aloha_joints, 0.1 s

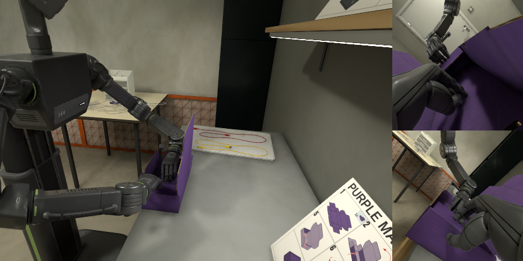R joints 45 56 -71 96 131 -46 -87, 437 -134 890, 1 43 -90, 3 90 43, 28, tips 13 22 104, 18 61 105, 4 63 105, -10 60 102, -23 61 92. L joints 34 31 -56 79 112 -55 -86, 453 23 832, -2 -47 -88, 6 88 -47, 0, tips 12 -41 99, 21 -41 105, 3 -41 104, -10 -42 102, -23 -44 92. Torso joints 772. Base. Camera 655 -718 1392, -10 91 -40, 99 12 3
[0.592, 0.535, -0.972, 1.375, 1.955, -0.961, -1.498, 0.00, 0.012, -0.041, 0.099, 0.021, -0.041, 0.105, 0.003, -0.041, 0.104, -0.010, -0.042, 0.102, -0.023, -0.044, 0.092, 0.793, 0.983, -1.245, 1.669, 2.293, -0.809, -1.511, 0.34, 0.013, 0.022, 0.104, 0.018, 0.061, 0.105, 0.004, 0.063, 0.105, -0.010, 0.060, 0.102, -0.023, 0.061, 0.092, 0.772, 0.000, 0.000, 0.000]

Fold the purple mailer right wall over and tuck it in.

[0.591, 0.517, -0.973, 1.333, 1.968, -0.983, -1.519, 0.00, 0.007, -0.038, 0.099, 0.021, -0.040, 0.105, 0.003, -0.041, 0.105, -0.010, -0.042, 0.102, -0.023, -0.044, 0.092, 0.860, 0.938, -1.318, 1.637, 2.159, -0.817, -1.418, 0.32, 0.013, 0.023, 0.103, 0.018, 0.060, 0.104, 0.004, 0.063, 0.105, -0.010, 0.059, 0.102, -0.023, 0.061, 0.092, 0.771, 0.000, 0.000, 0.000]
